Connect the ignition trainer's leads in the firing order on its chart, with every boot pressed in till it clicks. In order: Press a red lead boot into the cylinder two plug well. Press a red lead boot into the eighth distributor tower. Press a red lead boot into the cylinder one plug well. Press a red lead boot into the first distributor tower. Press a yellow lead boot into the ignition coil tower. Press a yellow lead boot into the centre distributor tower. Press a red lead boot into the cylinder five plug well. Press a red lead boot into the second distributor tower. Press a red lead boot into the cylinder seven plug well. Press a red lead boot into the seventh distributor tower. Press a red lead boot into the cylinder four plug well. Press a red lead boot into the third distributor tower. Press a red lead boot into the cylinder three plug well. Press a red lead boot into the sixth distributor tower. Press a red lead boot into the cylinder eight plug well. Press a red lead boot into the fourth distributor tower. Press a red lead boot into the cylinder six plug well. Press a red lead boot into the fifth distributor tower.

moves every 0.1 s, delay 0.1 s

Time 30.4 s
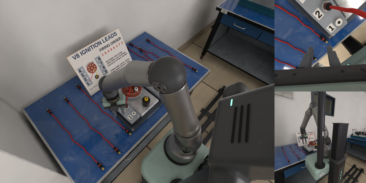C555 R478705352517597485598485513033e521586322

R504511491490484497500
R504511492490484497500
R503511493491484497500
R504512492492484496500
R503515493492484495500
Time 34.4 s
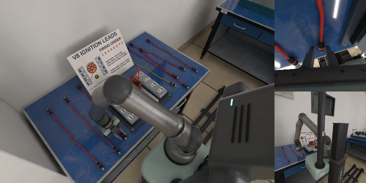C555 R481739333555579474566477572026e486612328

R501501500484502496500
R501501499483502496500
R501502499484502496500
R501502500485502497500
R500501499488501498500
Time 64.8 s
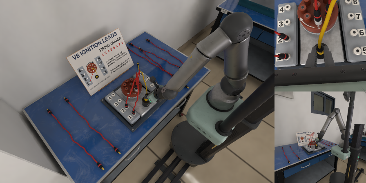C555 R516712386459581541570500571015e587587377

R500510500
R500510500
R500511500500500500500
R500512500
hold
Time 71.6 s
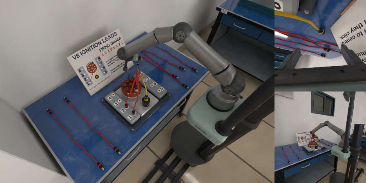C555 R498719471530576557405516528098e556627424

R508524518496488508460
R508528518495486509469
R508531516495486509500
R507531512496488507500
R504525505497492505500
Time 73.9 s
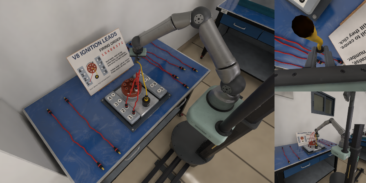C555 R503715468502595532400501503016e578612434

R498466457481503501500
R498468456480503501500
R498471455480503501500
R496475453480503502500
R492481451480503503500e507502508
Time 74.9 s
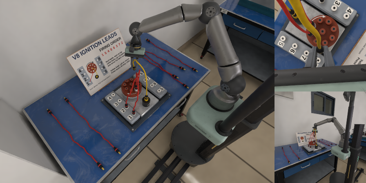C555 R496690420494593463401499514015e586610439

R493517477486503502500
R494532482492502501500
R497534489
R499526496
R500514499500500501500
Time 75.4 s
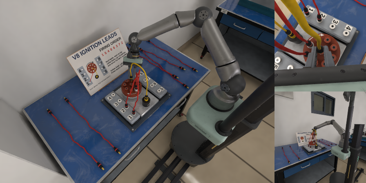C555 R492701409489583445402500519015e583620446

R500505500
hold
hold
hold
R500502500500500499500
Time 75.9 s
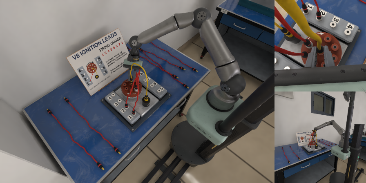C555 R492704409489582444402499519015e582621447

R500505500
R499507500
R500509500
R500510500
R500510500
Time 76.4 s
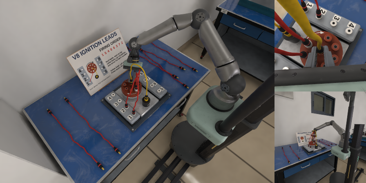C555 R492707409489582444402500519015e581623447

R500511500
R500512500
R500511500
hold
R500503500
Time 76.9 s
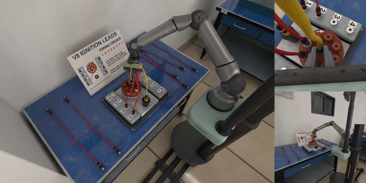C555 R492710409489582444402500519015e581625448

R500499500
R500498500
hold
hold
R500498500500500500514
R500498500500500500509
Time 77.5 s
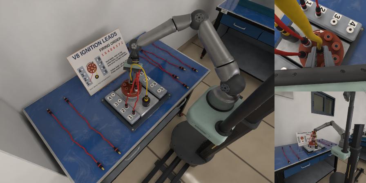C555 R492710409489582444402500519015e581624448

hold
hold
R501494505
R503483512500501500500
R508476518503504499500
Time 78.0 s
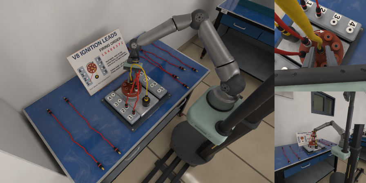C555 R492708410489583445402500519024e581623448

R514477520506509497500
R517483518508512496500
R518492514509514496500
R518497510509515495500
R518499509509515494500
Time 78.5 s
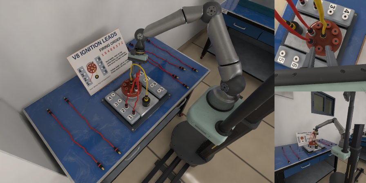C555 R499698419485589456407502536024e591610442

R518500509509515493500
R518501508509515492500
R518501508509515492500
R519502509508515492500
R520503509507515492500
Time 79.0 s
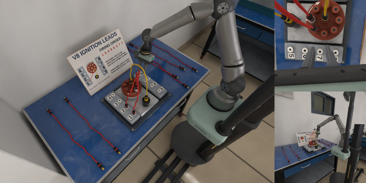C555 R509698424487596476422505562024e595597429

R519503509507515491500
R519503508507515490500
R520503508506515490500
R521504509506514490500
R521505510505514490500
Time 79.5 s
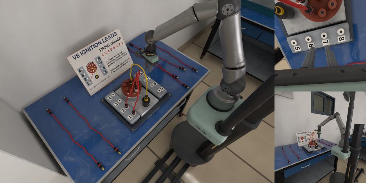C555 R520700428499600491444507582024e595592419

R520505510505515490500
R521505510505515489500
R522506510504515489500
R521507510503515489500
R521507510503515489505
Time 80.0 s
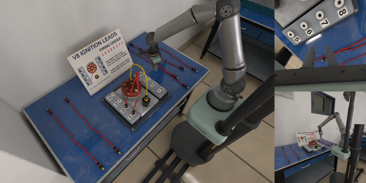C555 R532703434517598498471507595024e593592417

R521507510502515489500
R521507510502515489505
R520508510501514489500
R520508509501515489506
R521509509500515489500
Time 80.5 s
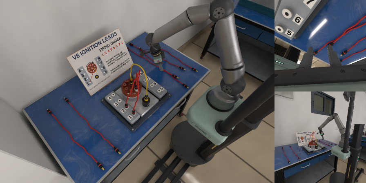C555 R543707439536593494500507600034e589595420

R520509509499515489505
R520509509499515489500
R520509509498515489505
R519509509498515489500
R519511509497515489506e496517521
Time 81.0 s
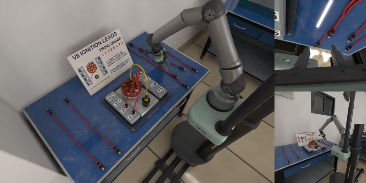C555 R554712444551584480530505595050e585601427

R519511508496515489500
R520512509496515490500
R518513508496515491500
R518515508495515491500
R516517508495514491500
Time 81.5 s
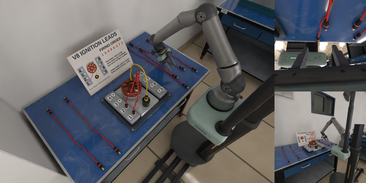C555 R565718449557570458557502582056e583611438

R514519506496511493500
R509519504497508496500
R505514503498505498500
R502507501
hold
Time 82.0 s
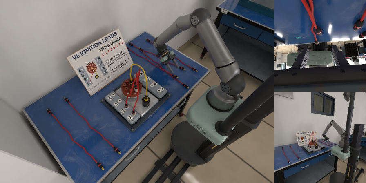C555 R571727452555561443572501570056e582622447

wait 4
R499500500
hold
hold
hold
R503505496500495499470
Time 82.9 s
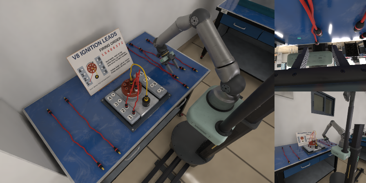C555 R571728452555561443572501570056e582622447

R506512493500490499500
R507521492500489499500
R507526493500490499500
R504524495500493500500
R501517499
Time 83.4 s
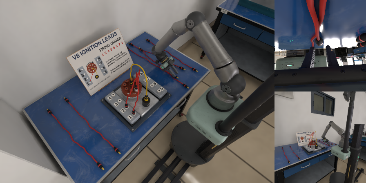C555 R574737448565559452559500581026e577626447

R500509500500499500500
hold
R500504500501500500474
hold
hold
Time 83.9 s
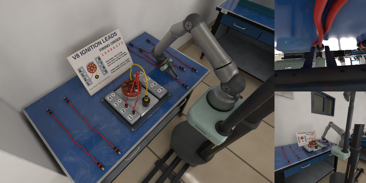C555 R574740448566559453558500582016e575629447

hold
hold
hold
R504490501502501502500
R507477500504503503500
R514466496506507505500
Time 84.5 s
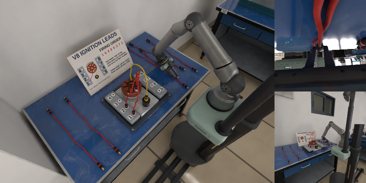C555 R575737448564561453559500581015e576627447

R519463493508510507500
R522466491510511508500
R522471488511511507500
R520476485512511507500
R518479482513511507500
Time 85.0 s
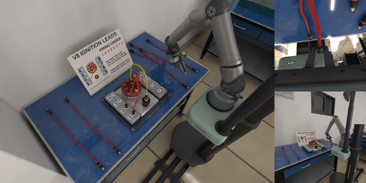C555 R586719443547577456573495568015e593602434

R513484476513511505500
R506489470514510504500
R496495465514510503500
R488500464514510503500
R479504470514511502500
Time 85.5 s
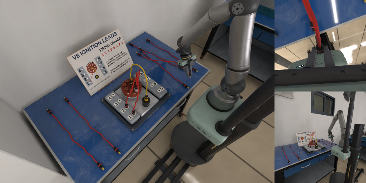C555 R589713427532590471586486550015e606586412

R472505477513512502500
R467506484513512503500
R465506490513512503500
R464505493513511504500
R463503494514510504500
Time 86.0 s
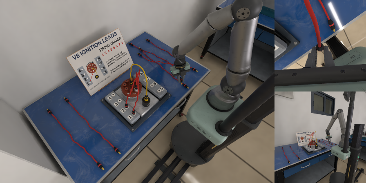C555 R572716418523597489595480525015e603583402

R464500493516507505500
R465498493517505506500
R469495491517502507500
R472493490517499507500
R476492489517497507500
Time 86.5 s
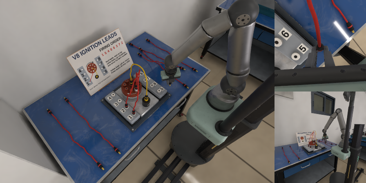C555 R554715413513598517598485511015e597584393

R478493489516496507500
R480494489516496507500
R482495488516496508500
R484499488514495508500
R486504489512495507500
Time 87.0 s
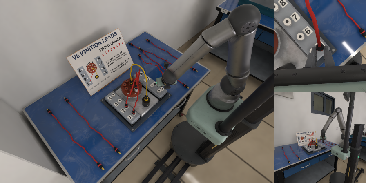C555 R542712407498589545599495515015e594584383

R490511492509497506500
R494515495506498504500
R497511498
hold
R501500500
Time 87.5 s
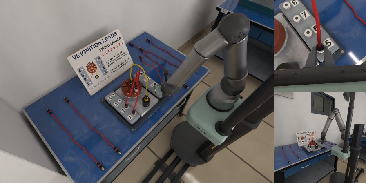C555 R538717404489582555598500520015e585588377

hold
hold
hold
R500503501
R500506502e494503503
